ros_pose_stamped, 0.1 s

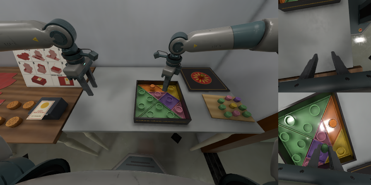R 544 -129 877, 0 -1 -100, 88 -47 0, 26. L 451 276 931, 0 0 -100, -100 -3 0, 49. Base. Camera 133 6 1289, 66 5 -75, 7 -100 0
right_pose: {position: {x: 0.5437, y: -0.1285, z: 0.8770}, orientation: {x: 0.857, y: 0.515, z: -0.003, w: 0.003}}
right_gripper: {position: 0.0263}
left_pose: {position: {x: 0.4505, y: 0.2756, z: 0.9308}, orientation: {x: 0.719, y: -0.695, z: -0.001, w: 0.000}}
left_gripper: {position: 0.0491}
base: {forward: 0.0000, left: 0.0000, turn_left: 0.000}

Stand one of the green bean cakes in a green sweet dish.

right_pose: {position: {x: 0.5480, y: -0.0581, z: 0.8771}, orientation: {x: 0.850, y: 0.526, z: 0.000, w: 0.000}}
right_gripper: {position: 0.0257}
left_pose: {position: {x: 0.4507, y: 0.2757, z: 0.9307}, orientation: {x: 0.719, y: -0.695, z: 0.000, w: 0.001}}
base: {forward: 0.0000, left: 0.0001, turn_left: 0.000}
